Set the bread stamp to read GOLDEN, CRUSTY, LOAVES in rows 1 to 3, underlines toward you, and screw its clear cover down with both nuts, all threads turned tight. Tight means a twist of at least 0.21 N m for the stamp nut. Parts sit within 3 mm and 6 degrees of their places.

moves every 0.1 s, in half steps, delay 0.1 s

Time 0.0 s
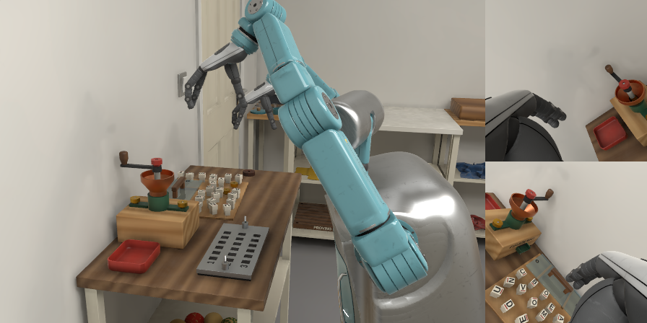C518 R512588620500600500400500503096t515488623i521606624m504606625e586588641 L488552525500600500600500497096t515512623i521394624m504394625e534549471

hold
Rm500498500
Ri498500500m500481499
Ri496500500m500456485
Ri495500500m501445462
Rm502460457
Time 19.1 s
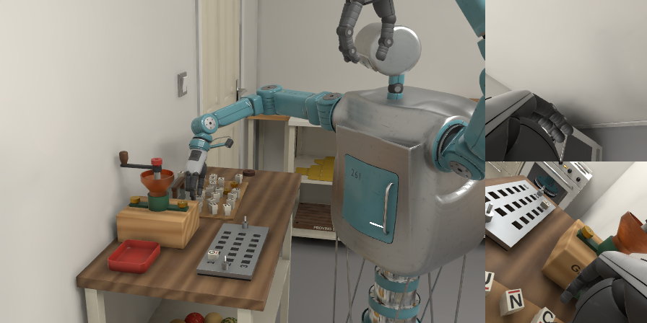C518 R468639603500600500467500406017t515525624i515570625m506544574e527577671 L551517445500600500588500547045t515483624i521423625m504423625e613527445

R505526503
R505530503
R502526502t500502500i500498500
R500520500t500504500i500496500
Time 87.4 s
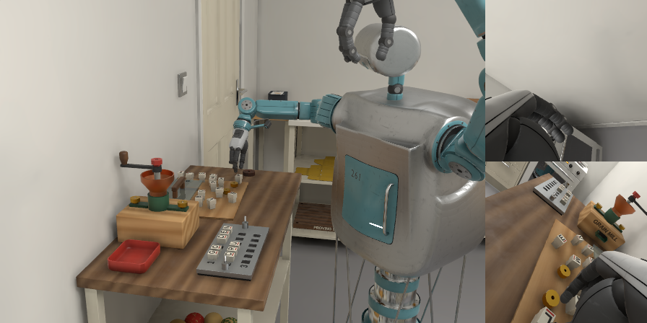C518 R500640670500600500459500409018t515524624i515570625m506543574e576590683 L551517445500600500588500547045t515483624i521423625m504423625e613527446

R502532502
R500528500t500503500i500498500
R500520500t500505500i500496500
R500510500i500496500
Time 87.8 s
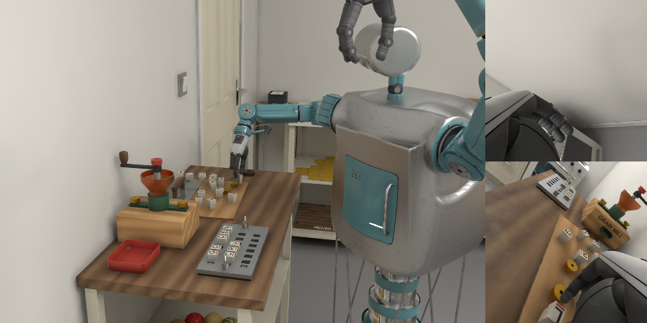C518 R500645670500600500459500409016t515526624i515569625m506543574e576591683 L551517445500600500588500547045t515483624i521423625m504423625e613527446

R500504500t500504500i500495500
Rt500504500i500495500
Rt500500499i500499500
Rt501505498i501495498m500500499
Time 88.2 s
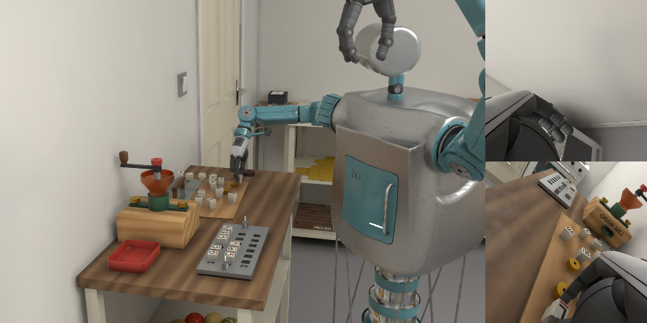C518 R500646670500600500459500409011t515529624i515566626m506544574e576591683 L551517445500600500588500547045t515483624i521423625m504423625e613527446

Rt501510497i502490497m500500497
R500490500t501512497i502488497
R500470500t501512497i501489497m500500497
R492452493500496500500m500500497
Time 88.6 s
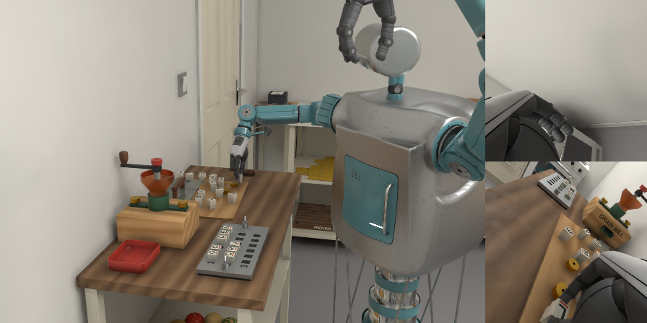C518 R500643670500600500459500409009t515530624i516564625m506544571e576590683 L551517445500600500588500547045t515483624i521423625m504423625e613527446

R477440480500486500500m500500497
R460444457500476500500m500500497
R449460433500468498500e424488499
R448476417500464498500m500500497
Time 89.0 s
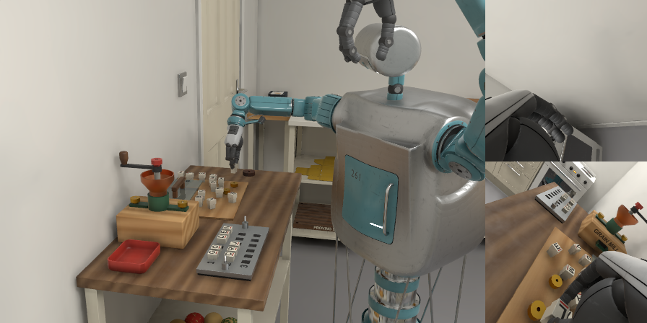C518 R493632662500600500474500404009t515530624i515564625m506544568e566587684 L551517445500600500588500547045t515483624i521423625m504423625e613527446

R454482407500462500500
R463486399500462500500m500500497
R473490397500462500500
R480492396500462500500i502489497m500501498
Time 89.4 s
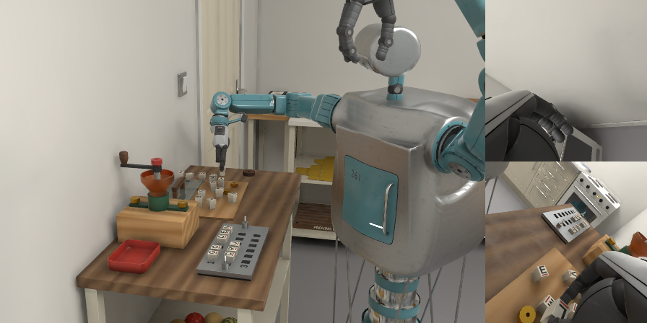C518 R484629639501600501505501400009t515530624i515564625m506544564e549582681 L551517445500600500588500547045t515483624i521423625m504423625e613527446

R484492395498462502500
R490494394498462500500
R496494393498462500500
R498494394500462500500
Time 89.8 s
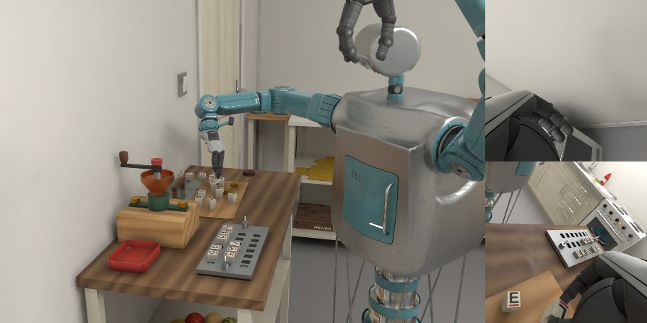C518 R482628619500600500529500404010t515530624i516564625m506545563e533577674 L551517445500600500588500547045t515483624i521423625m504423625e613527446

R502496393500462500500
R506498392498462500500e425472442
R509498394498462500500e429470435
R509498396498462500500e429472425
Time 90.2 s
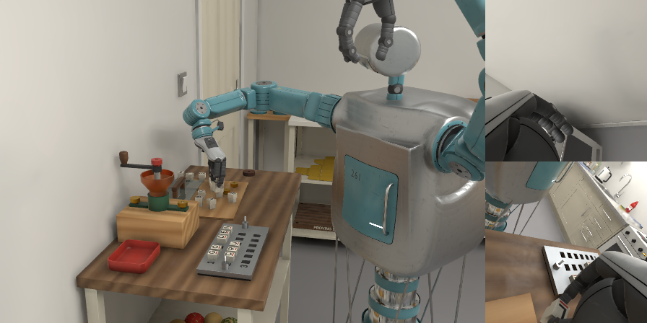C518 R484627593500600500558500418010t515530624i516564625m506545563e517571662 L551517446500600500588500547045t515483624i521423625m504423625e613527445

R511500394500462500500
R511500394500462500500
R513502395498462500500
R513504395498462500500
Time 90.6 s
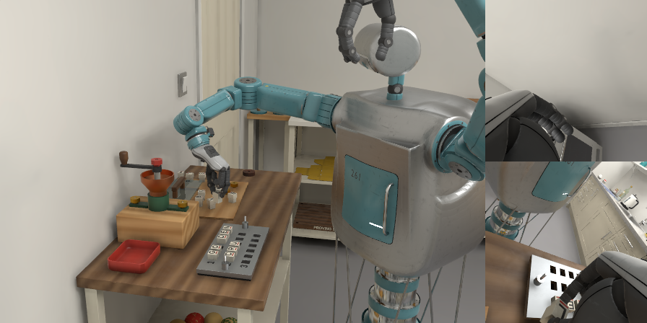C518 R486628571500600500578500438010t515530624i516564625m506545563e504567643 L551517445500600500588500547045t515483624i521423625m504423625e613527446

R511508394500462500500e456496387
R509514394500462500500e465498381
R507520396498462500500e474508377
R504532409498462500500
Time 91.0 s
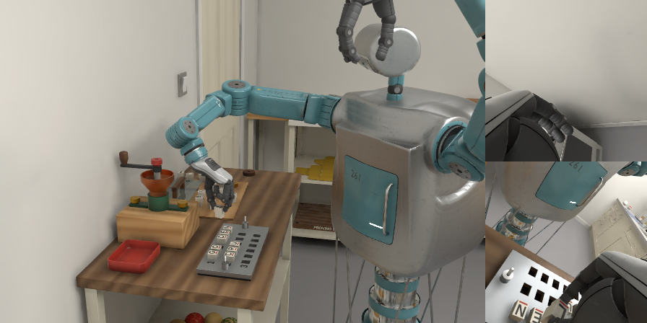C518 R488630551501600500591500459010t515530624i516564625m506545563e496568618 L551517445500600500588500547045t515483624i521423625m504423625e613527446

R499548427498462500500
R496556452500470502500
R497552478500484502500
R499534496
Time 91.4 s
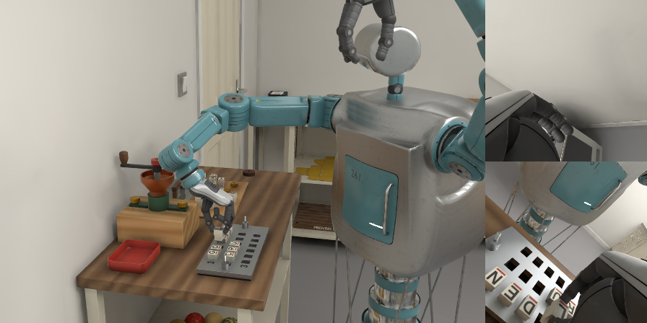C518 R487641540500600500598500479010t515530624i516564625m506545563e496575600 L551517445500600500588500547045t515483624i521423625m504423625e613527446

R500514502
hold
hold
R500504502500502498500
R500506502498504498500
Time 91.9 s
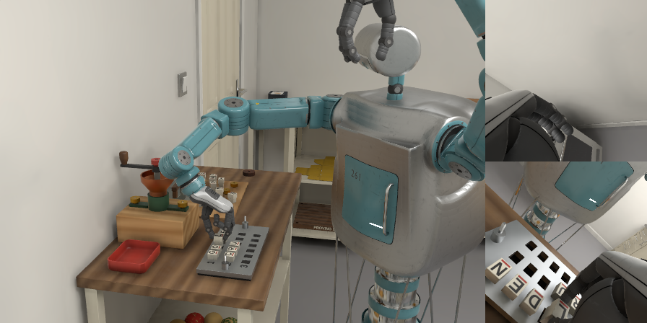C518 R487643540501600500598500478010t515530624i516564625m506545563e496577600 L551517445500600500588500547045t515483624i521423625m504423625e613527446

R500510502
R500512500
R502510500
hold
